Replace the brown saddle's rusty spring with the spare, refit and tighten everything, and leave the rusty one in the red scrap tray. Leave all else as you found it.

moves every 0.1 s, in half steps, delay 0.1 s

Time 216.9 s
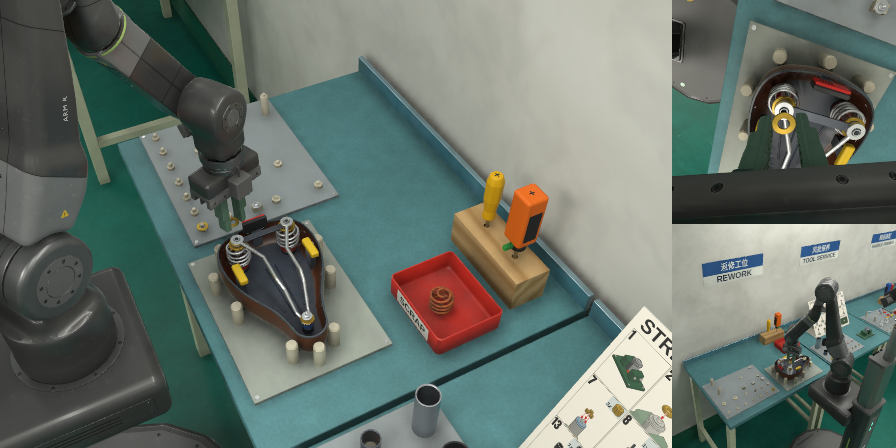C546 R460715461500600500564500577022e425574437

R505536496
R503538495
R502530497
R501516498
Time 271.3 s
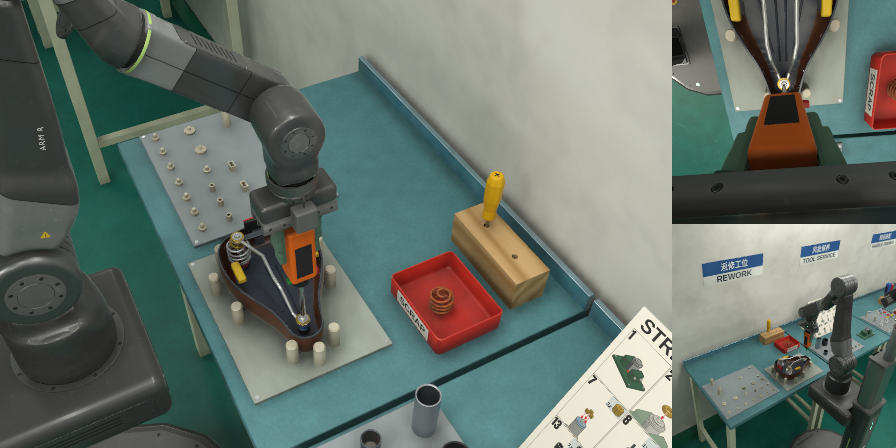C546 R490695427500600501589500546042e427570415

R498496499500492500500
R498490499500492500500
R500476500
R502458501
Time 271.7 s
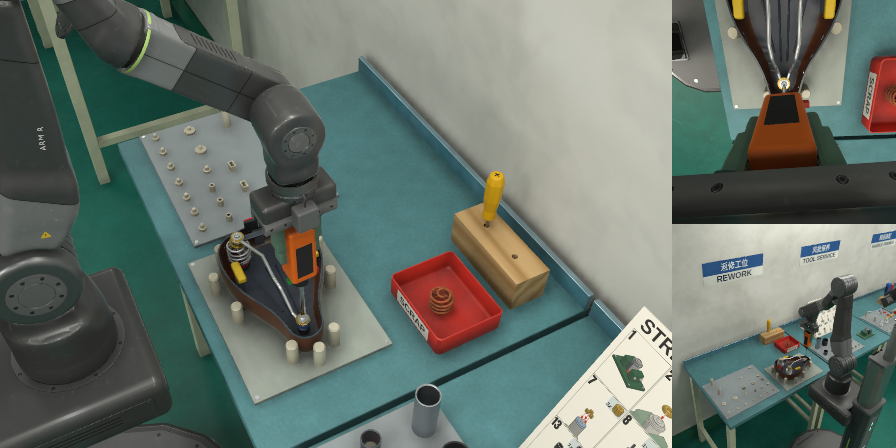C546 R490695426500600501586500551042e426569414

R515434506
R534420513
R565436524500502500500
R590464532
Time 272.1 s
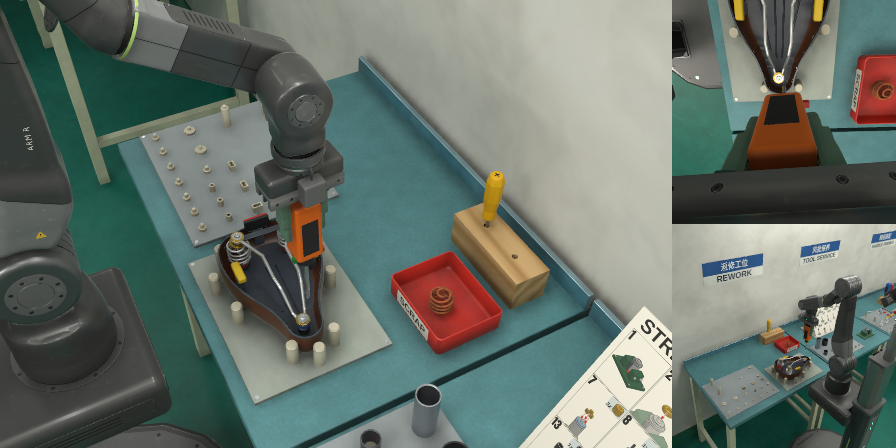C546 R493682428500600500586500551042e421568412

R603486538500502500500
R603496538
R603498538501504498500
R603498538
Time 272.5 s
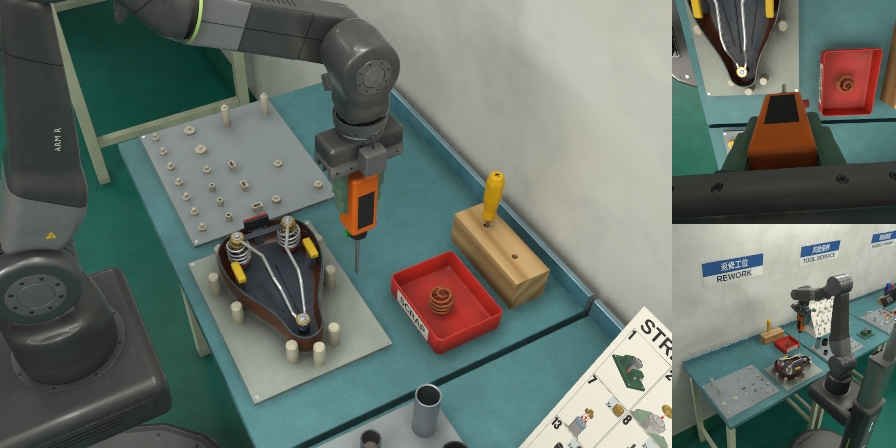C546 R514678436499600500587501550042e436573418

R602498539501502498500
R600498538500502500500
R601498537
R603498538501502498500
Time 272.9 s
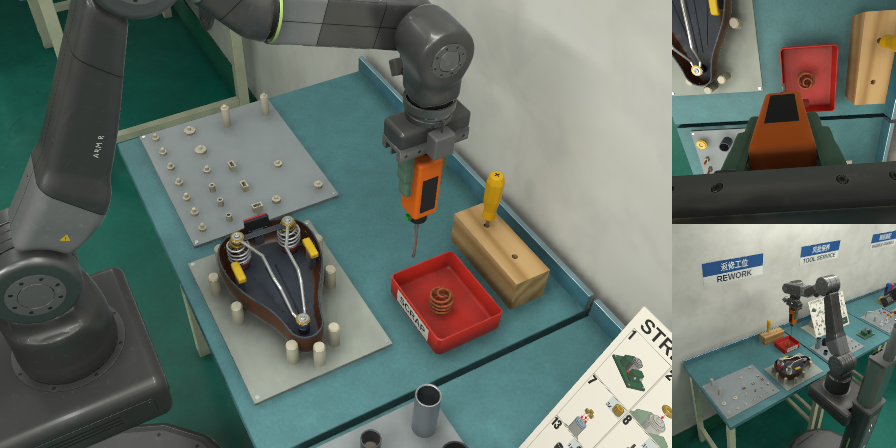C546 R537678444499600501588501548042e455582426

R603496538
R601496537501502498500
R601498537501504498500
R600504538
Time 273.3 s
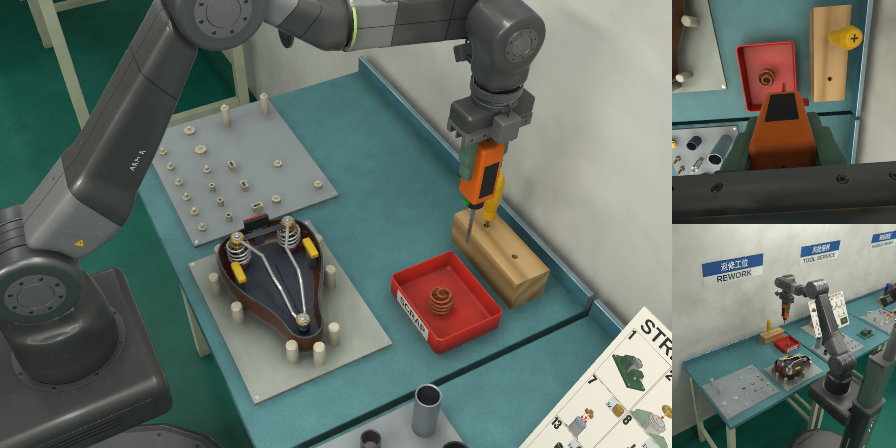C546 R560678452499600501588501547042e472596433

R586526532
R565548524
R537550512499502497500
R511538504
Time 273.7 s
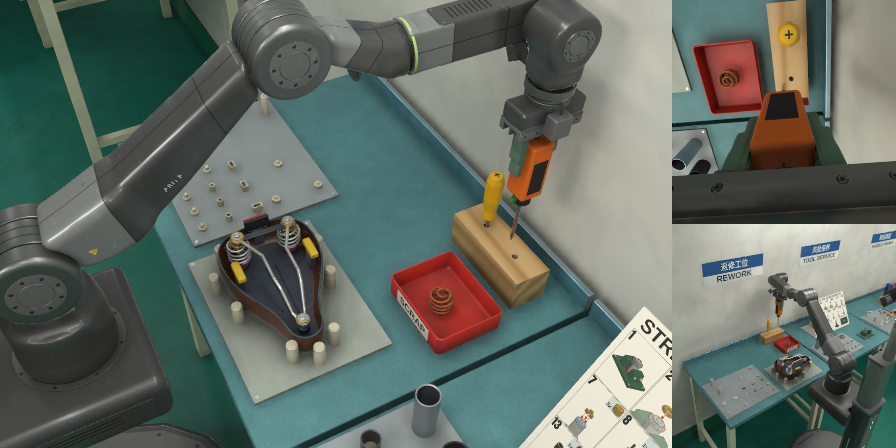C546 R579684459499600501589501546042e489617439

R497516501
hold
R497496501
hold
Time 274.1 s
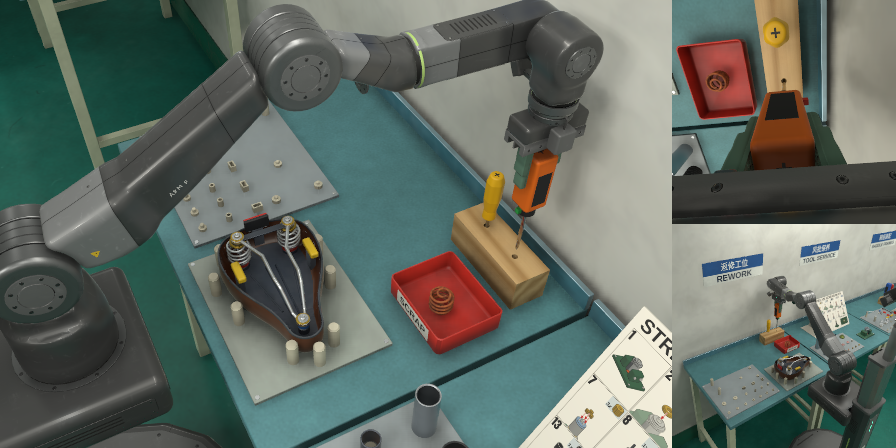C546 R581690460500600501589500545042e490620440

hold
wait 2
R496494500
hold
hold
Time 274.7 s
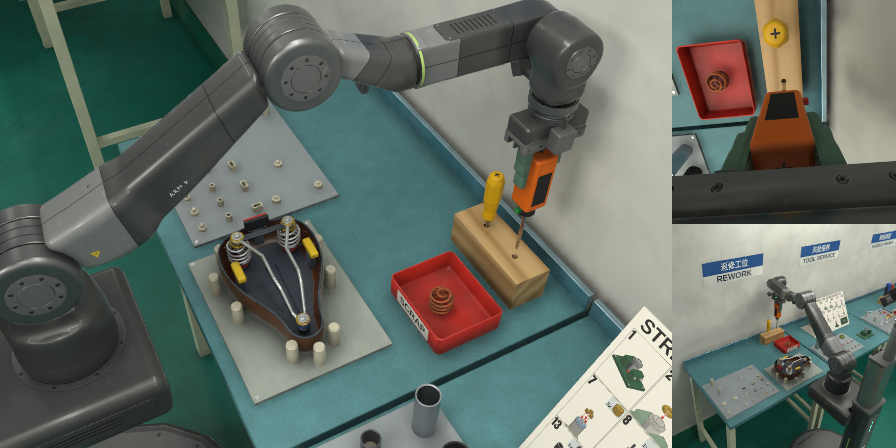C546 R581690460500600501589500545042e490620440

hold
R497512498
R497526498
R498528499
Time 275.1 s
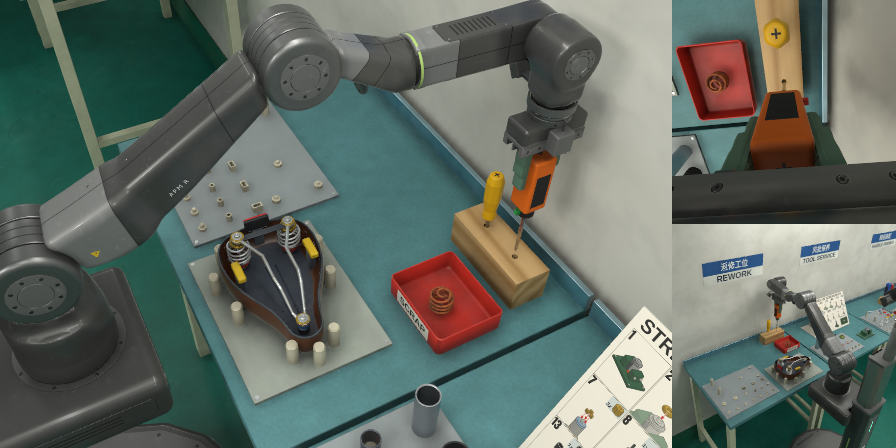C546 R580692460500600500589500545042e490620440

R498522499
R498520499
R498518499
R497510501
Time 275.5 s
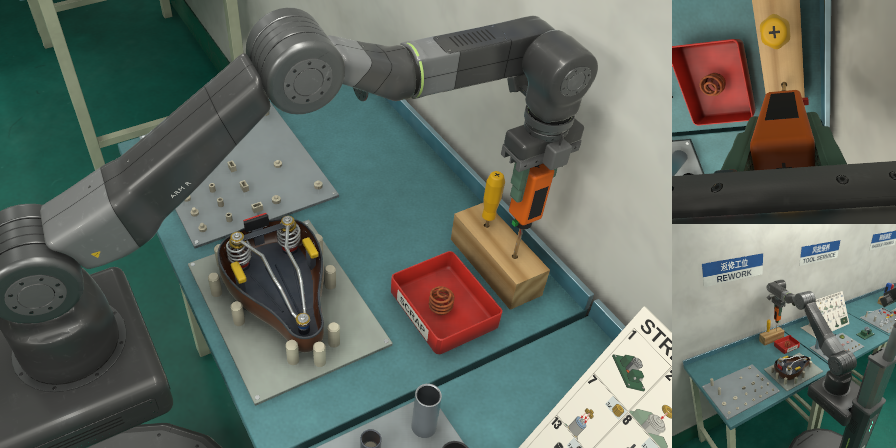C546 R581697460500600501589500545042e491622440

hold
hold
R496510500
R497528498
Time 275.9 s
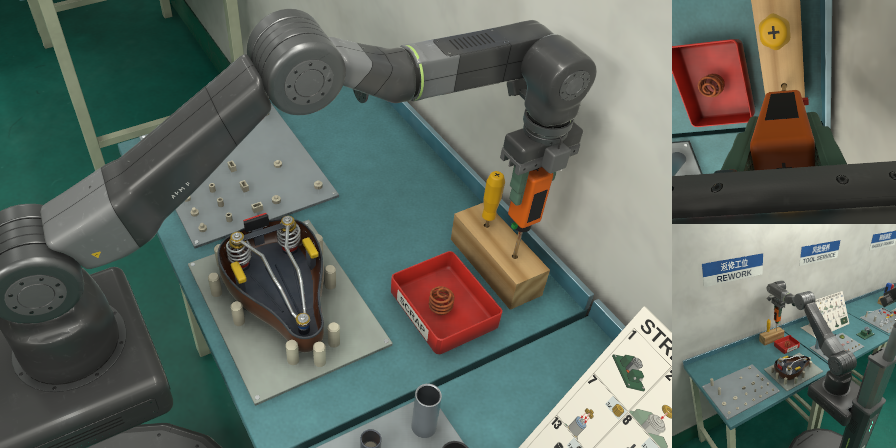C546 R581699460500600500589500545042e491622440

R498540499
R497542501
R496532500
R496520500
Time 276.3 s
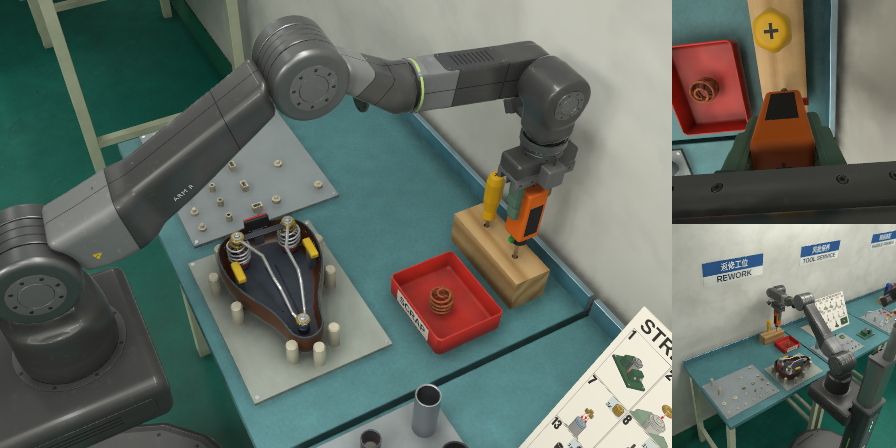C546 R580708460500600500589500545042e492625441

R497508501
hold
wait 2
R498498499500500500520
hold
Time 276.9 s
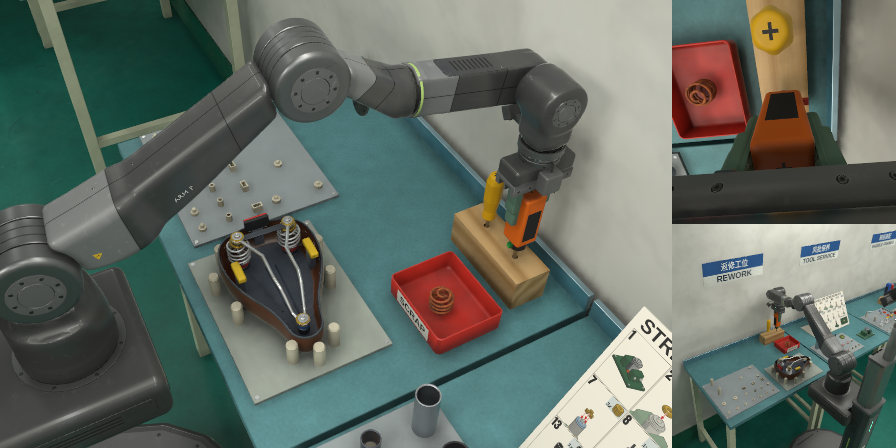C546 R580710460500600500589500545042e493626441

hold
hold
hold
hold
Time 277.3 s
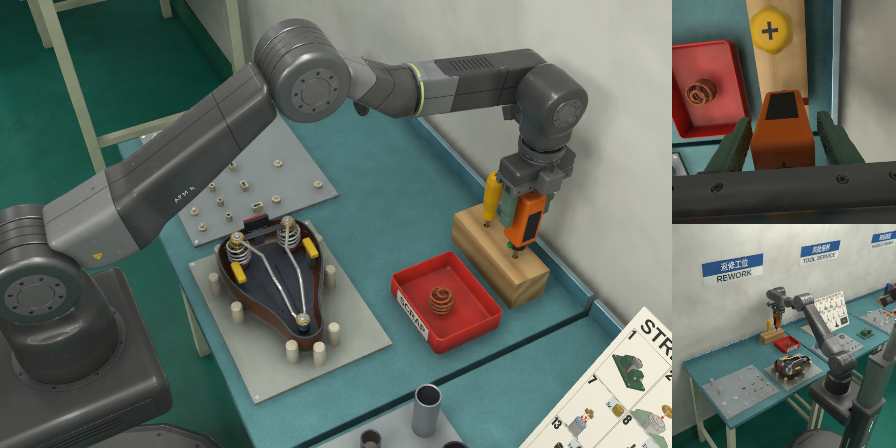C546 R580710460500600500589500545062e493626441

hold
hold
hold
R497484501
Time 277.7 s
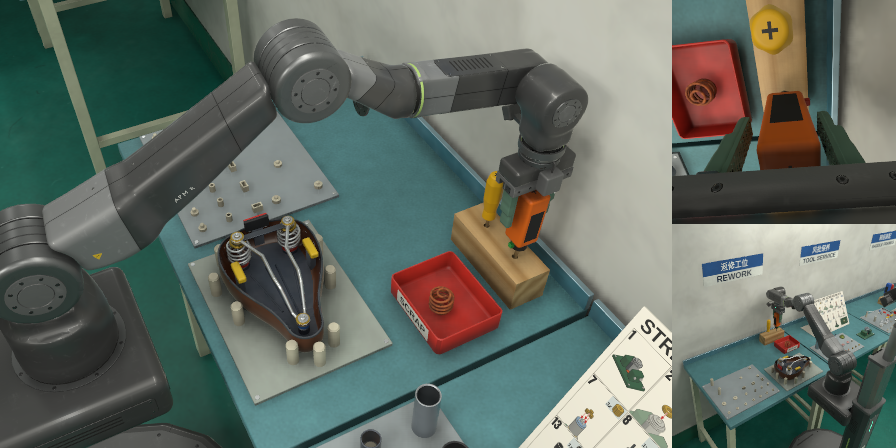C546 R580710460500600500589500545062e493626441

R497466501
R497442501
R497426498
R497416498
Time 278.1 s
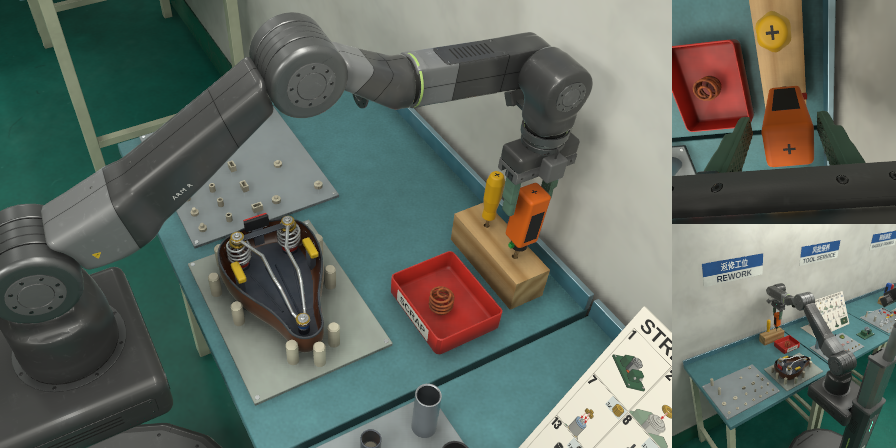C546 R580701460500600500589500545062e492624440

R498420499
R498438499
R498460499
R497480501
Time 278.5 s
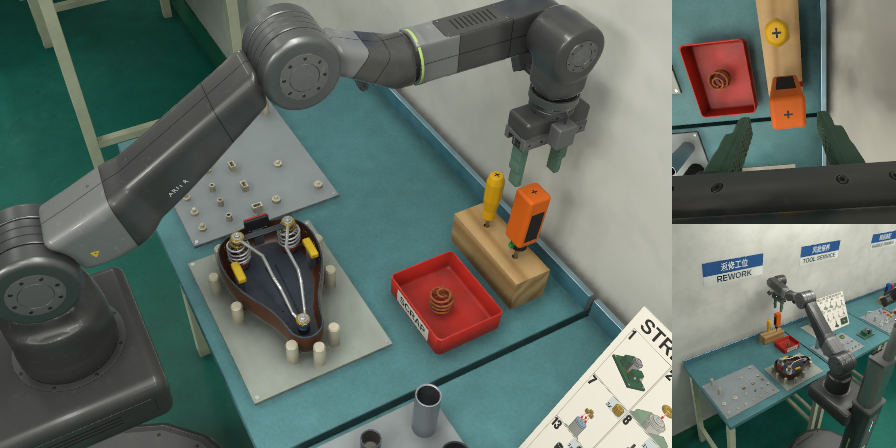C546 R580686460500600500589500545062e490620440

hold
hold
hold
hold
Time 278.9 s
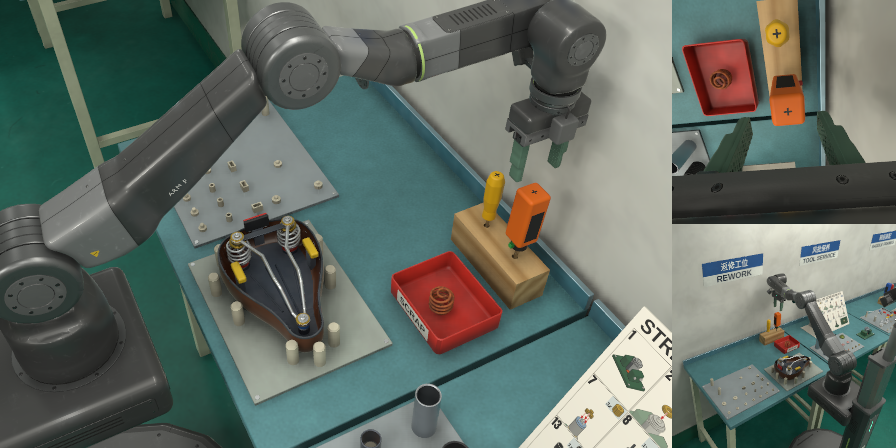C546 R580685460500600500589500545062e490620440

hold
R498498499
hold
hold
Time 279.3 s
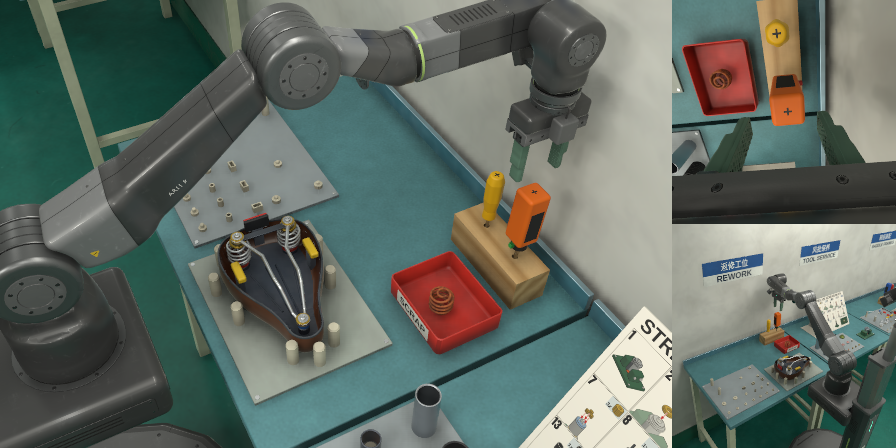C546 R580685460500600500589500545062e490620440

hold
hold
hold
hold
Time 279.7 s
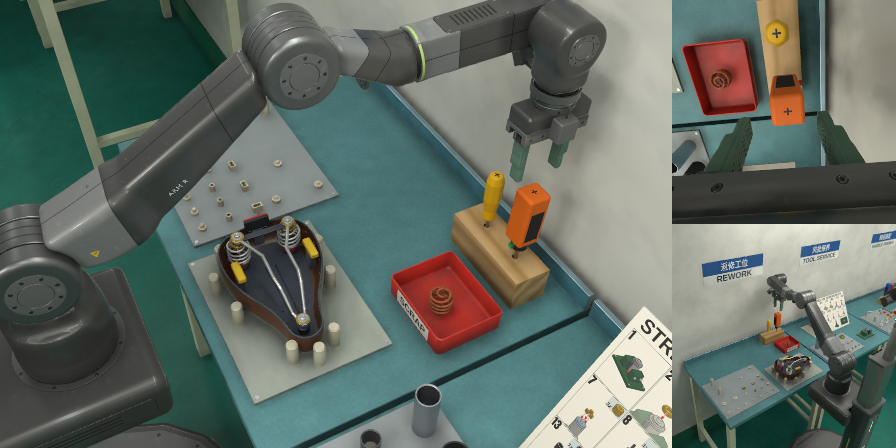C546 R580685460500600500589500545062e490620440

done
